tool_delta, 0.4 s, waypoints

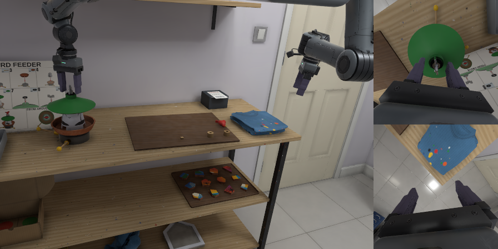R 514 344 1239, -15 99 5, 20 -2 98, 94. L -425 365 1095, 0 100 0, -98 0 22, 53. Base. Camera 576, 3 40 91, 100 -7 0

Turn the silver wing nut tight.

R500500500 L500500500500500500461
